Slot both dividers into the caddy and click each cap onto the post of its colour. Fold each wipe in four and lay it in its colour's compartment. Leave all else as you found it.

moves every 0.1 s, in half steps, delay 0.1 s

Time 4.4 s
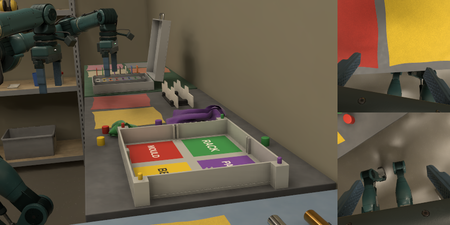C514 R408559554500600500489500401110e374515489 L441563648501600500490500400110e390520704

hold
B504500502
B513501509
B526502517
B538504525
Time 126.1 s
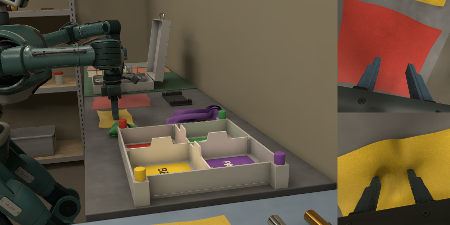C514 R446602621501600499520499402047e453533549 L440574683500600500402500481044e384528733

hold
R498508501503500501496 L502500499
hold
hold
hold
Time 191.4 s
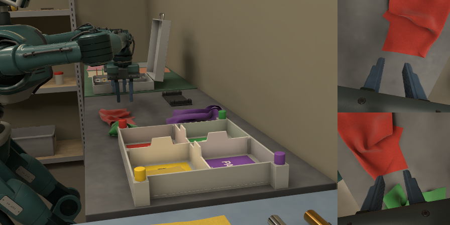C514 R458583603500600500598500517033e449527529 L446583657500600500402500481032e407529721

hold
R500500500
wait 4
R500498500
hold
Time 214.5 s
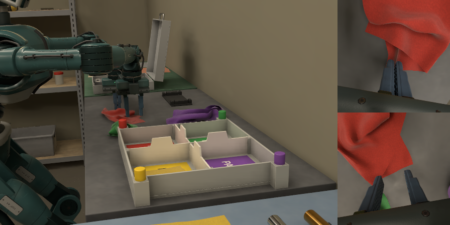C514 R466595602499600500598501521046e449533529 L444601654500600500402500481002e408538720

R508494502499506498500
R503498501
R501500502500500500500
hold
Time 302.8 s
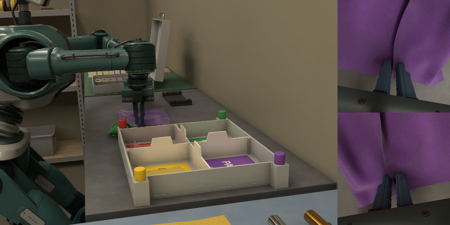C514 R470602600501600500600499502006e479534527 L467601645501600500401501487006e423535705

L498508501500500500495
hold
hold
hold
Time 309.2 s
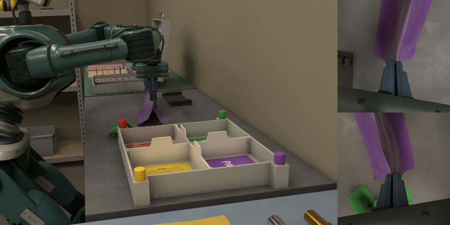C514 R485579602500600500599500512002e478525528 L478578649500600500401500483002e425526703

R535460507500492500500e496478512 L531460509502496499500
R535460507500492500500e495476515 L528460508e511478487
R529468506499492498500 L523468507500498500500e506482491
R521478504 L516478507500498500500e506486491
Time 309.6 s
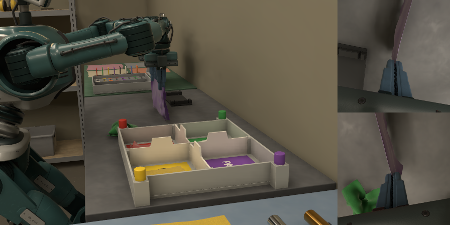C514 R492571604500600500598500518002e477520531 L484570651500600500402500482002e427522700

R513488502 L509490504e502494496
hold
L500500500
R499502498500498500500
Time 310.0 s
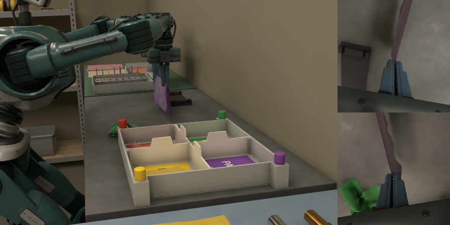C514 R494569604500600500598500518002e477520532 L485568651500600500402500481002e427521700

hold
R500502500500500500500
R500500500
hold
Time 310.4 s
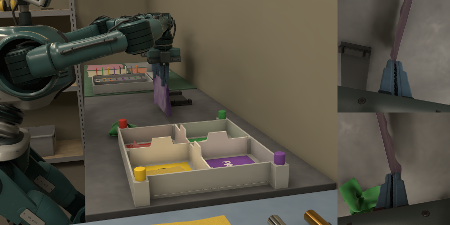C514 R494570604500600500598500519002e477520532 L485568651500600500402500481002e427521700

hold
hold
hold
hold
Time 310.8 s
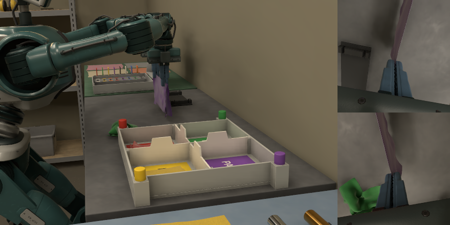C514 R494570604500600500598500519002e477520532 L485568651500600500402500481002e427521700

hold
hold
R496508498 L496508500
R489516497 L490516499
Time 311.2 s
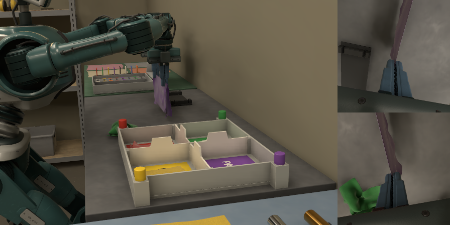C514 R493570604500600500598500519002e477520531 L484569651500600500402500481002e427522700

R484524496 L482524497
R479528496 L477528497
R476530496 L475530497
R474528495 L474528495
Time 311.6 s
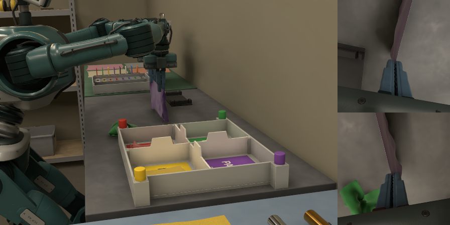C514 R489576603500600500598500519002e477523530 L480575651500600500402500481002e425524702

R470524493 L469522495
R467520492 L466518495
R465518493 L466518495
R465518493 L466520495
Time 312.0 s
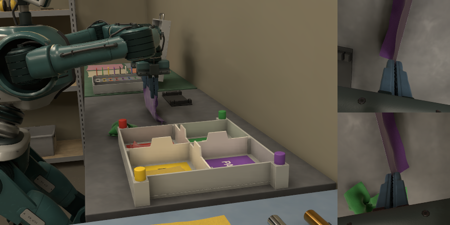C514 R482581602500600500598500519002e478525527 L473579649500600500402500481002e422526705

R468522494 L466522495
R470524493e500502493 L468524494
R470526493 L468526494
R469524495 L469526495
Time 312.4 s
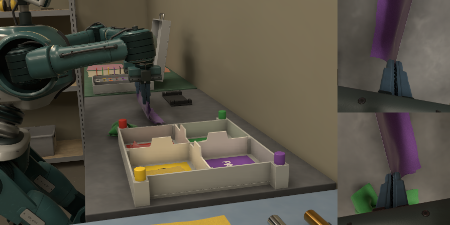C514 R475586601500600500598500519002e478526526 L466584648501600500402501481002e419529707

R469526495 L469526495
R471526494 L471526494
R473528493 L472526496
R473528493 L472528496e490504506
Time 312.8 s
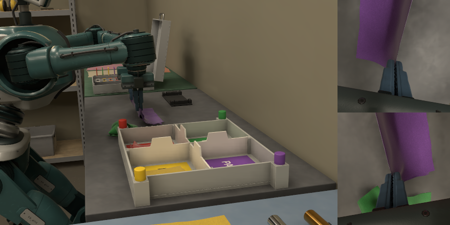C514 R469591599500600500598500519002e478529526 L460590647500600500402500481002e417531709

R474528495 L472528496
R474530495 L472528496
R474528495 L472528496
R471526494 L474526495
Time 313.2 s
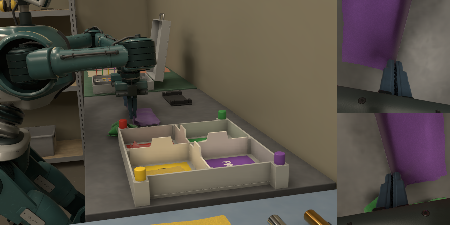C514 R463598598500600500598500519002e479532526 L454597645501600500402501481002e415533710

R475520494 L476520496
R481512495 L482512497
L490504499
hold
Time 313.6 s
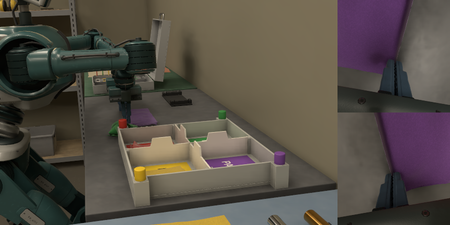C514 R459601597500600500598500519002e479534526 L450599645500600500402501481002e414535710

R500500500 L500500500
hold
R499500498500500500512 L498500501500500500512
R496500498 L496500500
R492498498500500500522 L493498500500500500523
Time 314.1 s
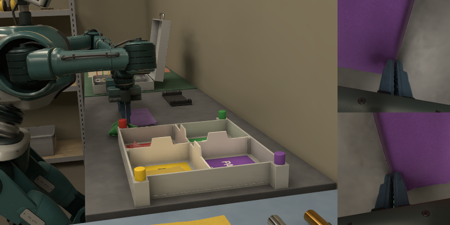C514 R458601597500600500598500519013e479534526 L449599645500600500402500481012e413535710

R490498499 L489498497
R487498498500500500522 L486498497500500500523
R485498498 L485498495
R482496497 L484496496
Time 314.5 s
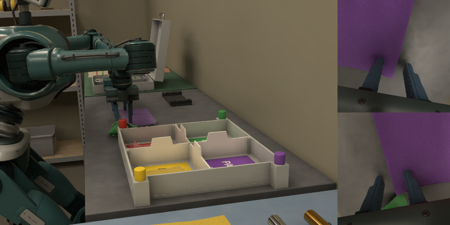C514 R456600597500600500598500519044e479534527 L447599644500600500402501481044e413535711

R482494497 L482496497
R482494497 L482494497
R481490495 L479488496
R479484496e499482505 L479484496
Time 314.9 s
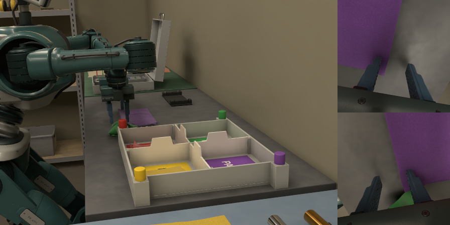C514 R452599596500600500598500519044e479533527 L442597643501600500402501481044e411534711

R487488498e499488505 L487490498
Re499498503
hold
hold
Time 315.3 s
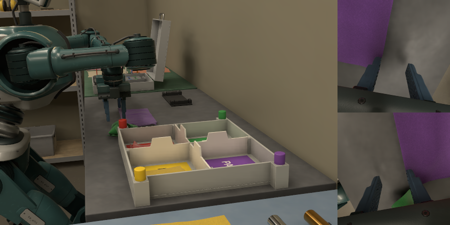C514 R450597596500600500598500519044e478531528 L441596643500600500402501481044e410534712

R503484501 L501492502
R505466501 L502482503
R509450504 L505472504
R512446504498502501500 L504468507
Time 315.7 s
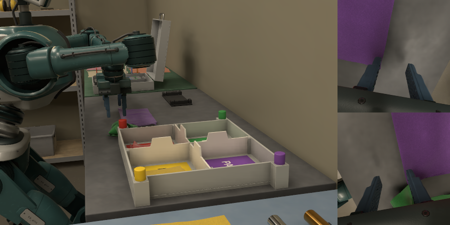C514 R451591596500600500598500519044e478528527 L441593644501600500402501481044e410532712

R511456510498514501500 L506466510
R509470515500528500503 L508466514
R507482519500534500500 L510472517
R507488519500536500500 L511476519
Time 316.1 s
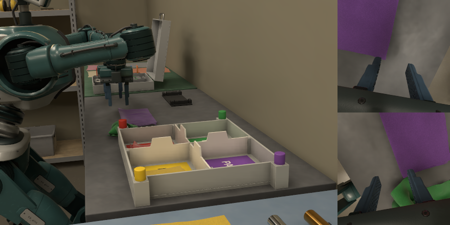C514 R453583600500600500600500498047e478524529 L443585647500600500402500481044e407530713

R508490521500538500500 L512480523
R506492522501536502500e498488515 L514484527
R506492522501536502500e496484516 L514490531
R508490521500536500503e497490518 L516492535
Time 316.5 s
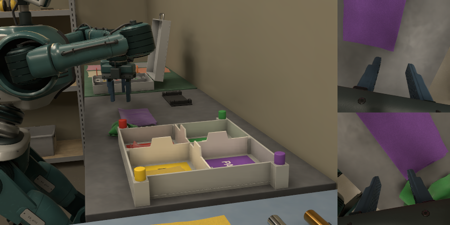C514 R455581604500600500597500474047e477521532 L446582652500600500402500481044e403530714

R506490522500536500500e497492518 L516492535
R507492519500536500500 L515492533
R507492519500536500500 L515492533
R508490521500536500500 L516492535500500500500
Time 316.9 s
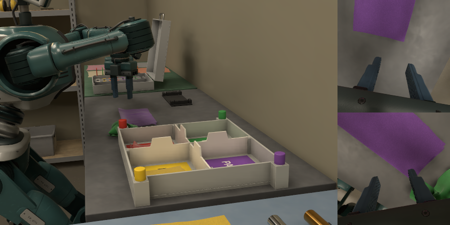C514 R456579608500600500586500449050e476520536 L449580660500600500402500481044e398530715

R506490522500536500500 L516492535e483492503
R505490520501536502500 L516492535e485492502
R507490519501536502503 L515490533e488498503
R508490521500534500500 L515492533
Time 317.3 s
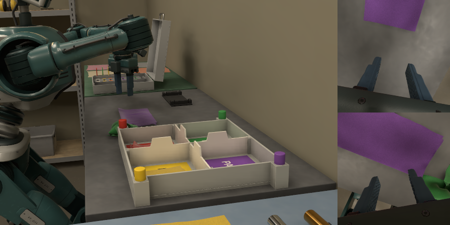C514 R458577613500600500569500427053e475518540 L452578667500600500402500481044e395529716

R506492522500534500500 L516492535
R506492522500536500500 L515492536500500500500
R508490521500536500500 L515492533
R507490519498536501503 L515492533
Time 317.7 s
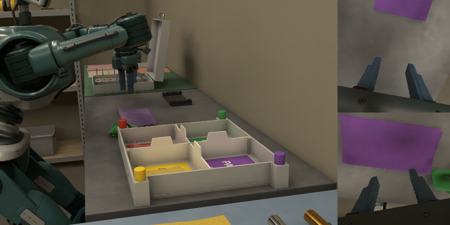C514 R459575617500600500547500412053e474516544 L456576675500600500402500481044e393530717

R505492520500536500500 L516492535
R506492522500534500500 L516492535
R506492517501528502500e494490513 L512492528
R504496511501520502500e495490508 L509494518
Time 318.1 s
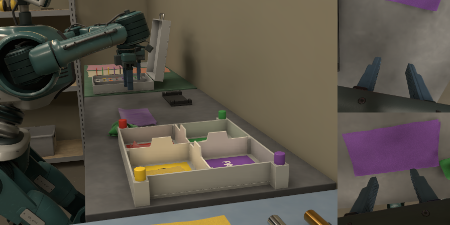C514 R461573622500600500524500403056e473515548 L459575682500600500402500481044e393530717

R502498503500510500500 L505498509
L502500503
hold
hold
R503512501
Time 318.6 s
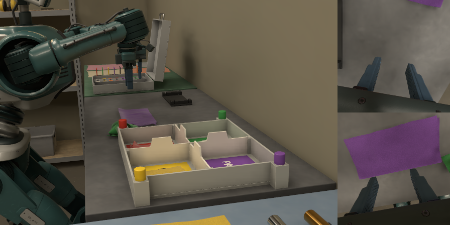C514 R461573622500600500519500402056e472514549 L459574683500600500402500481044e393530717

R507528500
R512544500
R515556498
R517560497
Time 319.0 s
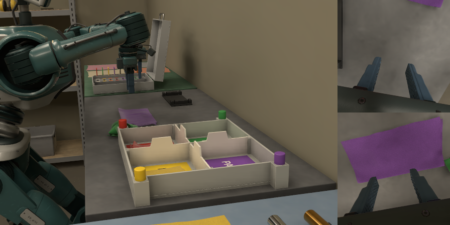C514 R463580622500600500519500402056e474519549 L459574683500600500402500481044e393530717

R515562498
R512562500
R505558501e502526508
R503548501e501520506
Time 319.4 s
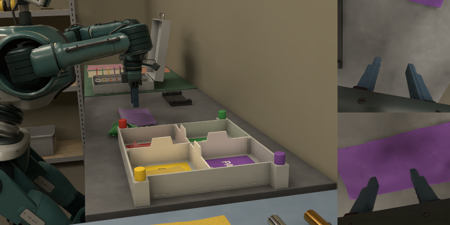C514 R466593622500600500519500402056e475526549 L459574683500600500402500481044e393530717

R500536500e500514504
R500524500500502500500
R500514500
R500510500
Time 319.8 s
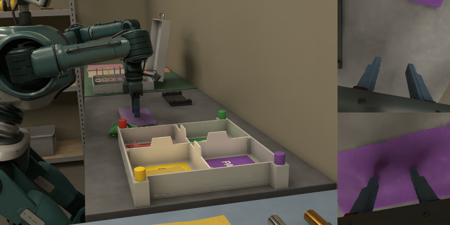C514 R466601622500600500519500402056e475528550 L459574683500600500402500481044e393530717

R500510500
R500510500
R500510500500500500497
R500510500500500500508
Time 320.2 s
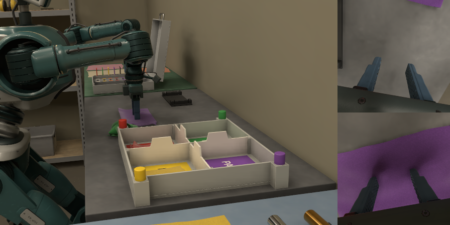C514 R466602622500600499519499402056e475529550 L459574683500600500402500481044e393530717

hold
hold
hold
hold
R500510500503500501496
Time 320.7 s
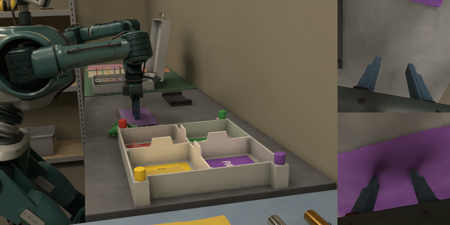C514 R466602622500600499519499402054e475529551 L459574683500600500402500481044e393530717

hold
hold
hold
R500510500501500502495
hold
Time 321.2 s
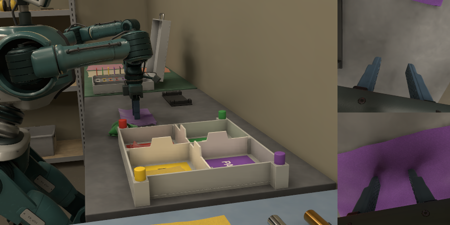C514 R466602622500600499518499402046e475529550 L459574683500600500402500481044e393530717

hold
hold
R498510501503500501496
hold
hold
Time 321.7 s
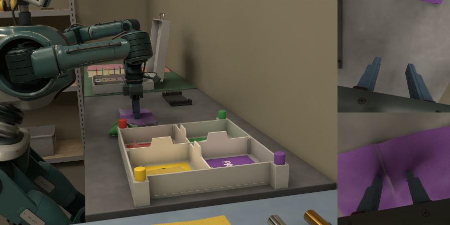C514 R466602621500600499518499402042e475529550 L459574683500600500402500481044e393530717

hold
R498510501501498502496
hold
hold
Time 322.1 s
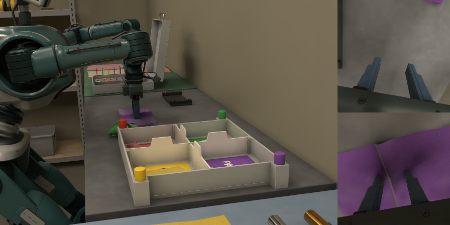C514 R466602622500600499519499402038e475529550 L459574683500600500402500481044e393530717

hold
R500510500502500499495
hold
hold
R500510500501500502500
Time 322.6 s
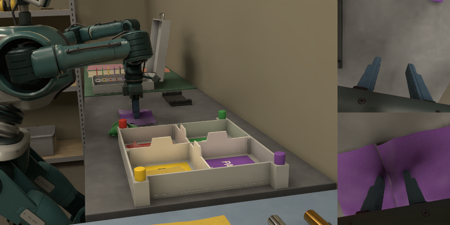C514 R466602621501600499519499402033e475529550 L459574683500600500402500481044e393530717

hold
hold
R500510500501500502496
hold
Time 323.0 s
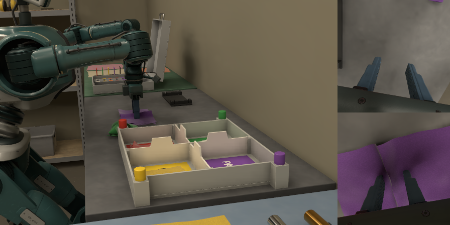C514 R466602621500600499519499402032e475529550 L459574683500600500402500481044e393530717

hold
hold
R499510503502500499496
hold
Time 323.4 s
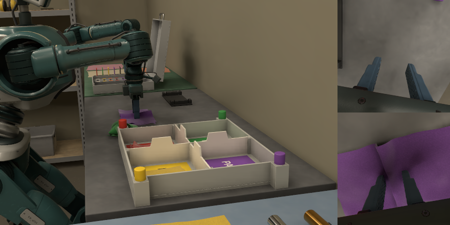C514 R466602622500600499519499402026e475529550 L459574683500600500402500481044e393530717

R500510500
R500510500501500502500
R500510500501500502496
hold
hold
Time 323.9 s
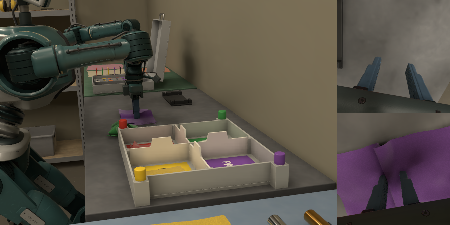C514 R466602622500600499519499402022e475529550 L459574683500600500402500481044e393530717

hold
R500510500500500500495
hold
hold
hold
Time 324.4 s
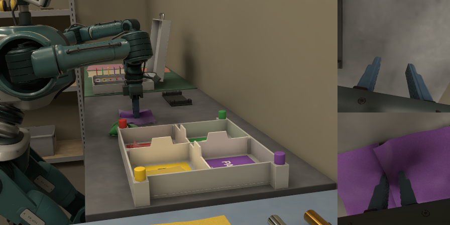C514 R466602622501600499519499402018e475529550 L459574683500600500402500481044e393530717

R498510501501500502496
hold
hold
hold
R500510500500500500495
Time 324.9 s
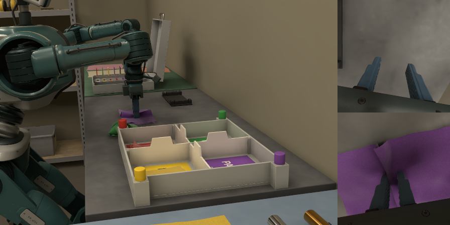C514 R466602622500600499519499402015e475529550 L459574683500600500402500481044e393530717

hold
hold
R500510500501500502500
R500510500501500502495
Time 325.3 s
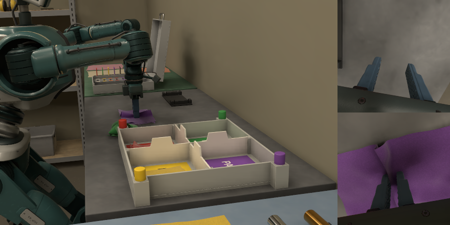C514 R466602622500600499519499402012e475529550 L459574683500600500402500481044e393530717

hold
R500512500
hold
R500512500500500500495
R500512500500500500495
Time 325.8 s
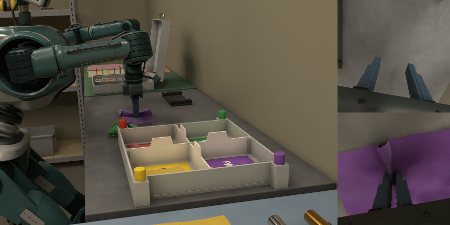C514 R466602622500600499519499402005e475529550 L459574683500600500402500481044e393530717

hold
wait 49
R500504500
R499496498
R499484498
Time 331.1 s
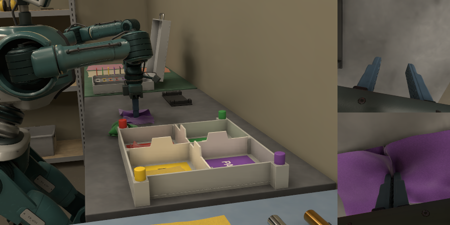C514 R466602622501600499519499402003e475529550 L459574683500600500402500481044e393530717

R500472500
R500468500
R500470500
R500470500
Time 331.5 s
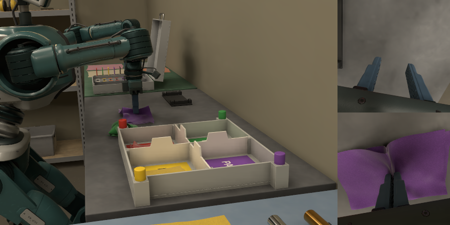C514 R466596622500600499519499402003e475526549 L459574683500600500402500481044e393530717

R500468500
R500468500
R500470500
R500470500
